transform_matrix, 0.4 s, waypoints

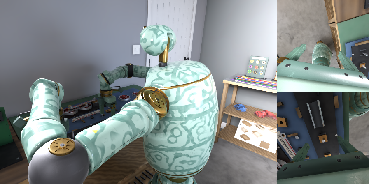R 403 -20 67, 1 1 -100, -91 42 0, 95. L 361 367 124, -1 -1 -100, 58 -82 0, 110. Base. Camera -58 717 508, 33 -88 -33, -93 -36 1
right matrix: -0.423 -0.906 0.007 0.403 -0.906 0.423 0.006 -0.020 -0.009 -0.004 -1.000 0.067; gripper: 0.095
left matrix: 0.818 0.575 -0.006 0.361 0.575 -0.818 -0.006 0.367 -0.008 0.002 -1.000 0.124; gripper: 0.110
base: 0.000 0.000 0.000

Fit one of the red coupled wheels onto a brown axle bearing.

right matrix: -0.422 -0.906 0.006 0.404 -0.906 0.423 0.004 -0.081 -0.007 -0.004 -1.000 0.104; gripper: 0.105
